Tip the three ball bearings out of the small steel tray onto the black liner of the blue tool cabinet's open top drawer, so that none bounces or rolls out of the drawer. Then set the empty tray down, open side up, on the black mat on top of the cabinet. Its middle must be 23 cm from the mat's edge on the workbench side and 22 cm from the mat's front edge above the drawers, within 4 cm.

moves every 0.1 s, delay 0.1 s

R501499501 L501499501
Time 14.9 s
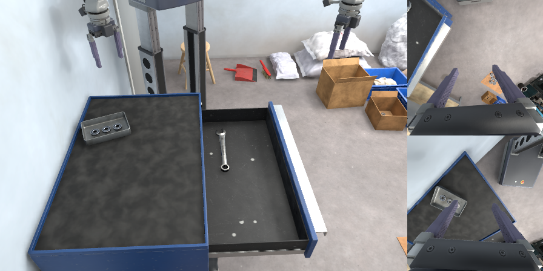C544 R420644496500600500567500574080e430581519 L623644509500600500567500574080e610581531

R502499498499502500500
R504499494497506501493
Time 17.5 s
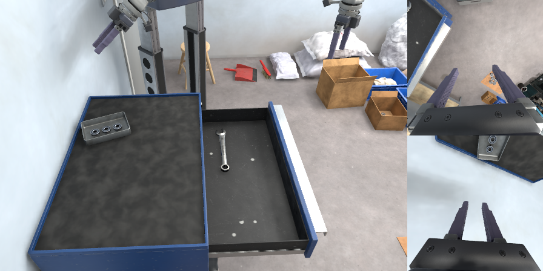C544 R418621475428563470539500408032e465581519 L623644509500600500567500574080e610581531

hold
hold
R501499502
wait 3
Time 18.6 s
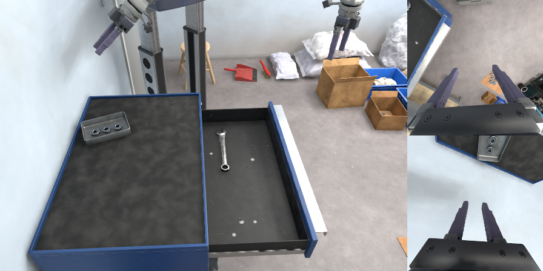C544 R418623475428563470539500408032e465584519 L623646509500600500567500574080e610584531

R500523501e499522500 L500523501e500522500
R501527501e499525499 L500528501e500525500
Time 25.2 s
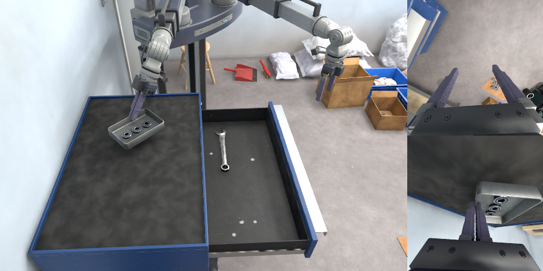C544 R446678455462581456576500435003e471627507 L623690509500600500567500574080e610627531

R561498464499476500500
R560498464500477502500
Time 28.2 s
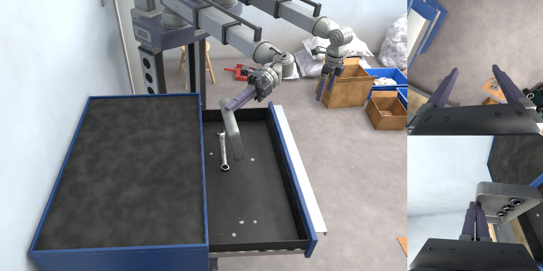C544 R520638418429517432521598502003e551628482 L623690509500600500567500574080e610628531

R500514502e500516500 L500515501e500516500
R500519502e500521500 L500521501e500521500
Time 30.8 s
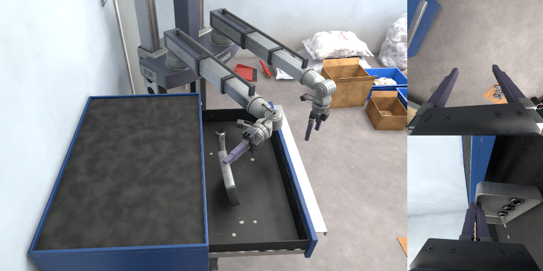C544 R520692418429517432521598503003e551681482 L623744509500600500567500574080e610681531

hold
R501496499501500503500
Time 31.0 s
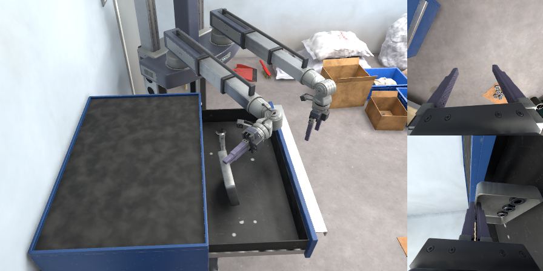C544 R520692418429517432521598503003e551681482 L623744509500600500567500574080e610681531

R504494498503499505500
R508492495505499509500
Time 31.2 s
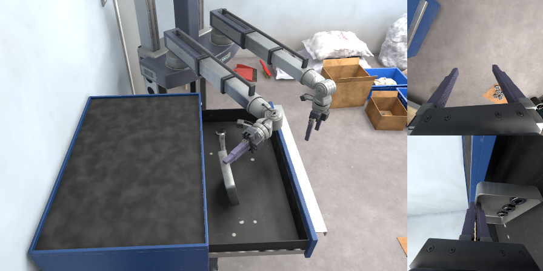C544 R520692418429516432519598504003e552681481 L623744509500600500567500574080e610681531

R512490493507499513500
R514489491509499515500
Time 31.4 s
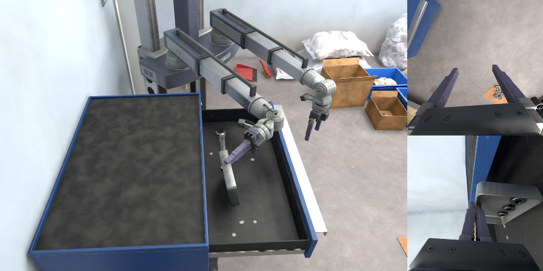C544 R522691416428515432513599508003e554681480 L623744509500600500567500574080e610681531

R515489490510499515500
R514490490510500515500
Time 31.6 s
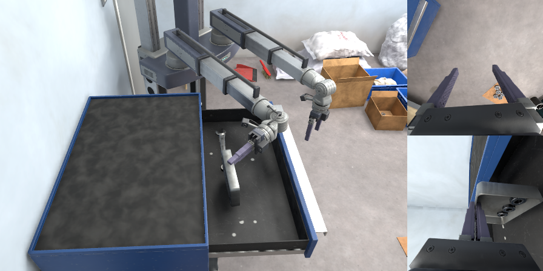C544 R525689414427512432502599515003e557681477 L623744509500600500567500574080e610681531

R514490490510500515500
R514490489511501515500
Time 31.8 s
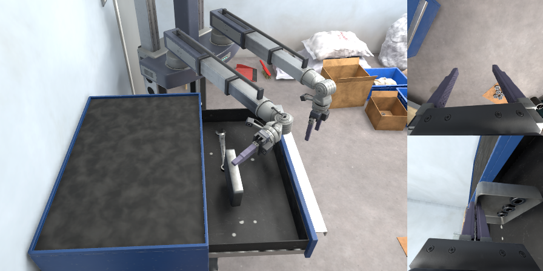C544 R528688412426510433493597522003e561681474 L623744509500600500567500574080e610681531

R514491489511501514500
R514492489511502514500
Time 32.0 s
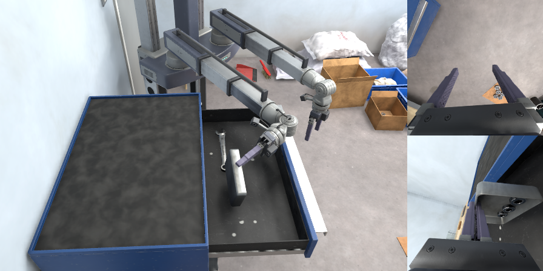C544 R531686410425508434484594530003e564681471 L623744509500600500567500574080e610681531

R513493489511502513500
R511494490510503511500
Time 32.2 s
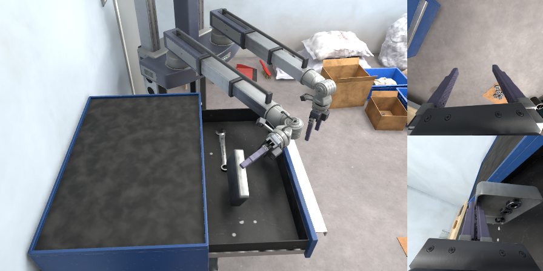C544 R533685408424506436476590537003e568681468 L623744509500600500567500574080e610681531

R509495490509503510500
R508495491509503509500
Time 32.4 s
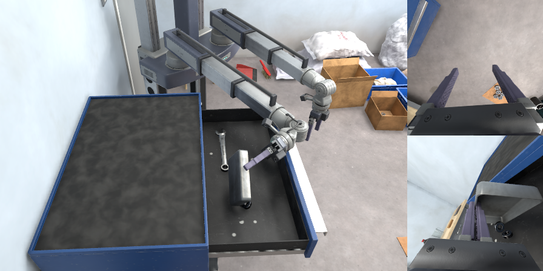C544 R535685405422505438471585544003e571681464 L623744509500600500567500574080e610681531

R508495491509503509500
R508493493507503509500
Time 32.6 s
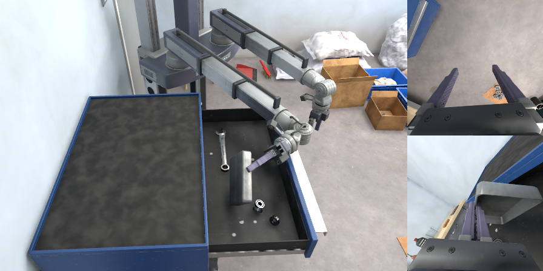C544 R537684403420504440467580550003e573681461 L623744509500600500567500574080e610681531

R508490496504502508500
R507486499501501508500
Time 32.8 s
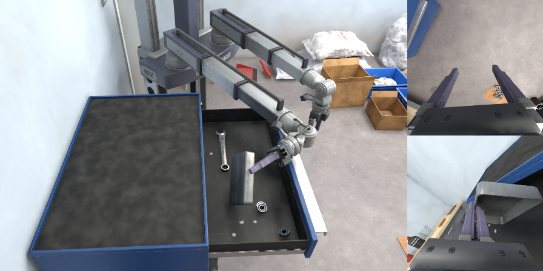C544 R539683402419503441463576554003e575681459 L623744509500600500567500574080e610681531

R507484501500501508500
R506485502499500507500 L499499501
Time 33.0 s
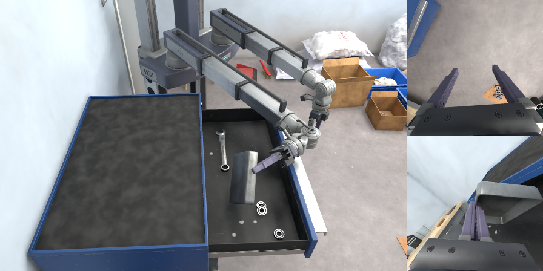C544 R540681401419499442460573555003e577681458 L623744509500600500567500574080e610681531

R504488502499500506500
R501492501
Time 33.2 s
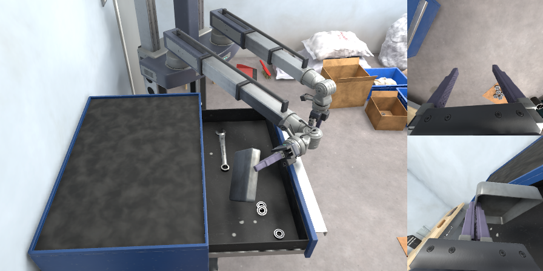C544 R541679402419495442457572555003e578681459 L623744509500600500567500574080e610681531

R500495501
hold
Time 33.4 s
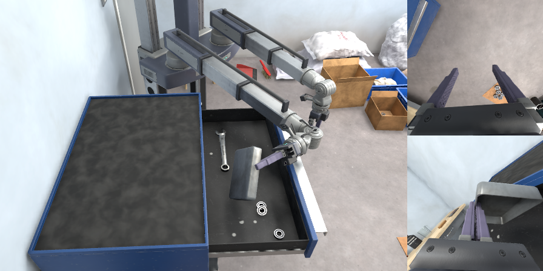C544 R542678401419494442456571554003e578681458 L623744509500600500567500574080e610681531

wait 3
R499497501
hold
hold
R499496502 L500497501
R499493502e500495500 L500494501e500495500
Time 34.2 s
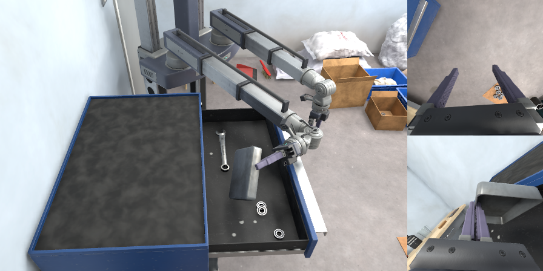C544 R541678401419493442456571554003e578681458 L623744509500600500567500574080e610681531

R499487502e500490500 L500488501e500490500
R500481501e500484500 L500482501e500484500
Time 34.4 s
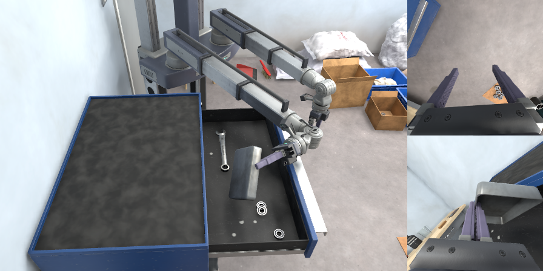C544 R541677402419493442456571554003e578680459 L623743509500600500567500574080e610680531

R500475501e500479500 L500477501e500479500
R500471501e500477500 L500472501e500477500
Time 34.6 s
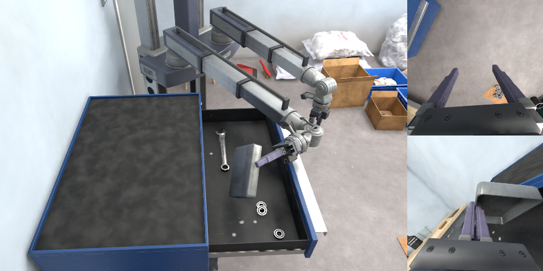C544 R541673402419493442456571554003e578676458 L623740509500600500567500574080e610676530

R500466502e500475500 L499467501e500475501
R499466502e499475500 L499466501e500475501
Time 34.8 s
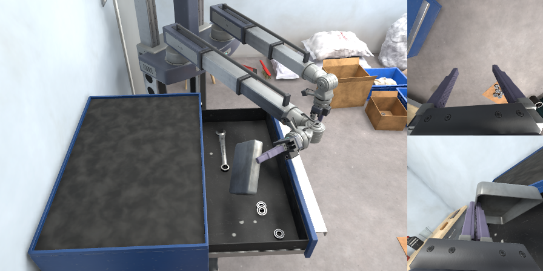C544 R541668402419493442455571554003e578671458 L623735509500600500567500574080e610671530

R499468501e500475500 L499467501e500475500
R499469501e500475500 L500467501e500475500
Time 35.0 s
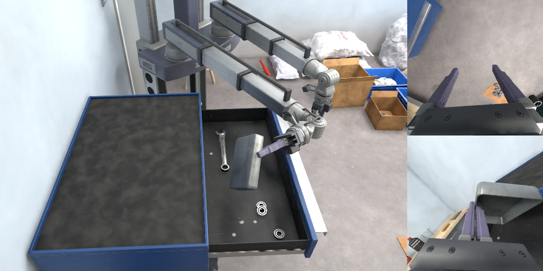C544 R541662402419492442455571554003e578666458 L623730509500600500567500574080e610666531

R500470501e500475500 L500467501e500475500
R500470502e500475500 L500467501e500475500
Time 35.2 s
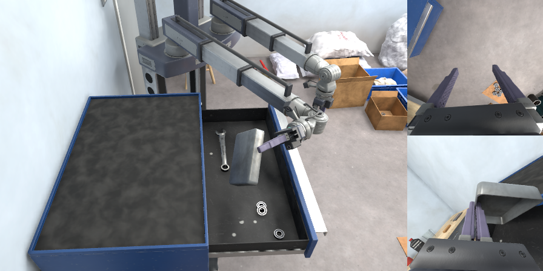C544 R541657401419492442455571554003e578661458 L623725509500600500567500574080e610661530

R500471502e500475500 L500467501e500475500
R500469501e500475500 L500466501e500475501
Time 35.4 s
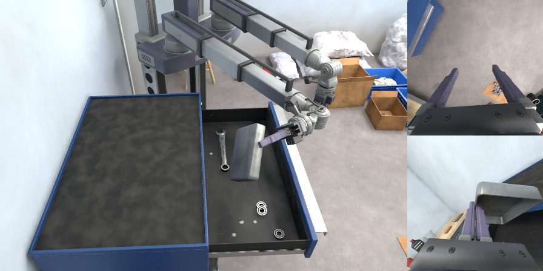C544 R541652402419492442455571554003e578656458 L623720509500600500567500574080e610656530

R500469501e500475500 L500466501e500475501
R499470501e500475500 L499467502e500475501
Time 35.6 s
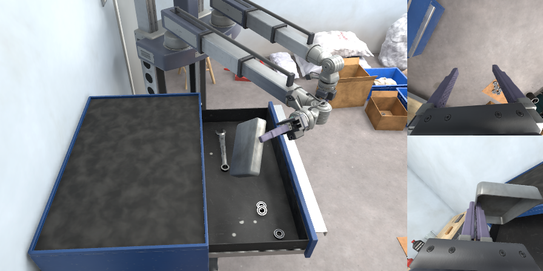C544 R541647401419492442455571554003e578651458 L623715509500600500567500574080e610651530

R499469502e499475500 L499466502e500475501
R499470502e500475500 L499467501e500475500
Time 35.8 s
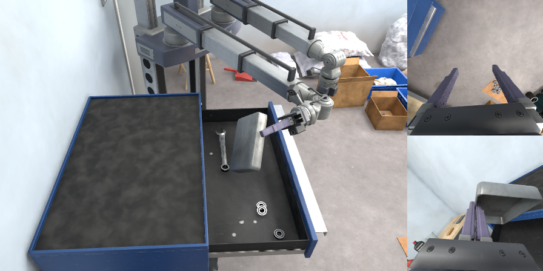C544 R541642401419492442455571554003e578646458 L623710509500600500567500574080e610646531

R500471502e500475500 L500467501e500475500
R500470501e500475500 L500467501e500475500
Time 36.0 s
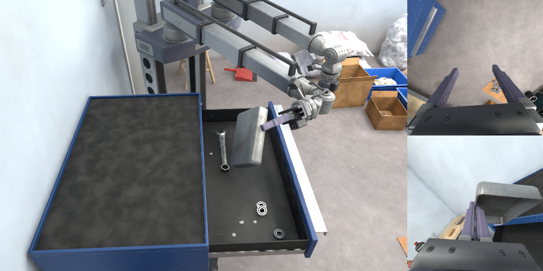C544 R541637402419492442455571554003e578641458 L623705509500600500567500574080e610641531

R500470501e500475500 L500467501e500475500
R499470501e500475500 L500468501e500475500
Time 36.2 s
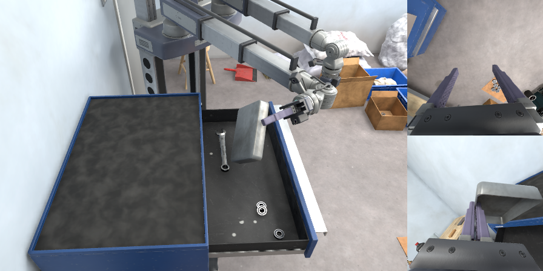C544 R541632401419492442455571554003e578636458 L623700509500600500567500574080e610636531

R499472502e500475500 L500469501e500475500
R499474502e500475500 L499472501e500475500
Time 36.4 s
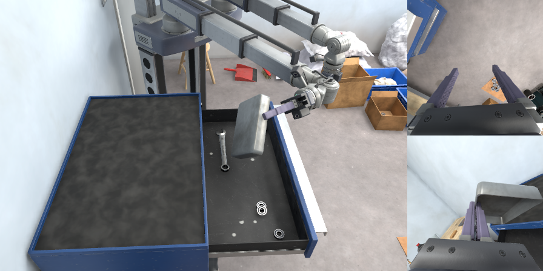C544 R541628401419492442455571554003e578631458 L623695509500600500567500574080e610631530

R500479502e500479500 L499477501e500479500
R500486502e501487500 L499485501e500487500
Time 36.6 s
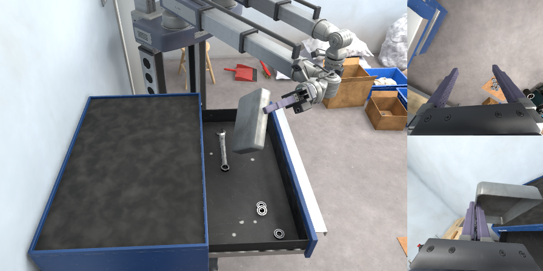C544 R541623402419493442455571554003e578626458 L623690509500600500567500574080e610626530

R500493501
hold
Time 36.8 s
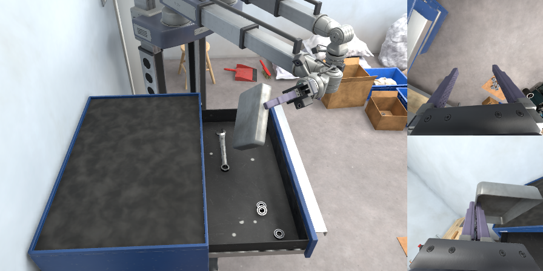C544 R541621402419494442456571554003e578625459 L623688509500600500567500574080e610625530

L500499502
hold
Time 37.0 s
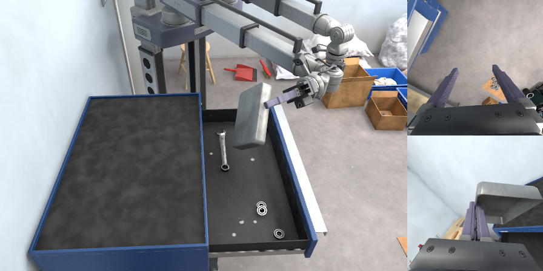C544 R541621401419494442456571554003e578625458 L623688509500600500567500574080e610625530

hold
L500498501
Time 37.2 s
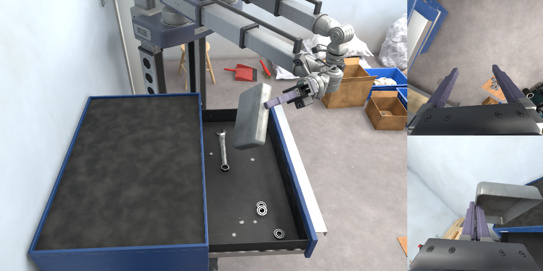C544 R541621401419493442456571554003e578625458 L623688509500600500567500574080e610625531

R499500502500500499500
R497506502499499495500
